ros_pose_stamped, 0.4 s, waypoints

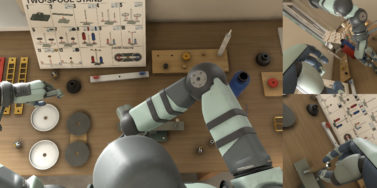R 373 89 871, 0 0 -100, 94 34 0, 7, tips 10 26 104, 16 53 105, 6 38 58, -9 35 52. L 383 279 1073, 9 -41 -91, -19 89 -42, 28, tips 13 -11 90, 13 -67 91, 5 -36 62, -8 -34 55. Base. Camera 77 30 1935, 35 0 -94, -3 -100 -1
right_pose: {position: {x: 0.3726, y: 0.0895, z: 0.8708}, orientation: {x: -0.575, y: -0.818, z: -0.002, w: 0.001}}
right_gripper: {position: 0.0068}
right_thumb: {thumb_x: 0.0096, thumb_y: 0.0260, thumb_z: 0.1044}
right_index: {index_x: 0.0164, index_y: 0.0526, index_z: 0.1055}
right_middle: {middle_x: 0.0056, middle_y: 0.0381, middle_z: 0.0577}
right_ring: {ring_x: -0.0086, ring_y: 0.0349, ring_z: 0.0520}
left_pose: {position: {x: 0.3827, y: 0.2789, z: 1.0734}, orientation: {x: -0.104, y: 0.971, z: -0.215, w: 0.023}}
left_gripper: {position: 0.0277}
left_thumb: {thumb_x: 0.0132, thumb_y: -0.0114, thumb_z: 0.0904}
left_index: {index_x: 0.0130, index_y: -0.0671, index_z: 0.0913}
left_middle: {middle_x: 0.0055, middle_y: -0.0361, middle_z: 0.0620}
left_ring: {ring_x: -0.0084, ring_y: -0.0337, ring_z: 0.0552}
base: {forward: 0.0000, left: 0.0000, turn_left: 0.000}

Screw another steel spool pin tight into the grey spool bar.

right_pose: {position: {x: 0.3729, y: 0.0890, z: 0.8708}, orientation: {x: -0.575, y: -0.818, z: -0.002, w: 0.001}}
right_gripper: {position: 0.0000}
right_thumb: {thumb_x: 0.0094, thumb_y: 0.0388, thumb_z: 0.1035}
right_index: {index_x: 0.0197, index_y: 0.0395, index_z: 0.1035}
right_middle: {middle_x: 0.0056, middle_y: 0.0381, middle_z: 0.0571}
left_pose: {position: {x: 0.3826, y: 0.2786, z: 1.0735}, orientation: {x: -0.104, y: 0.971, z: -0.215, w: 0.023}}
left_gripper: {position: 0.0275}
left_thumb: {thumb_x: 0.0131, thumb_y: -0.0114, thumb_z: 0.0902}
left_index: {index_x: 0.0128, index_y: -0.0677, index_z: 0.0913}
left_middle: {middle_x: 0.0055, middle_y: -0.0366, middle_z: 0.0618}
left_ring: {ring_x: -0.0084, ring_y: -0.0336, ring_z: 0.0544}
base: {forward: 0.0000, left: 0.0001, turn_left: 0.000}
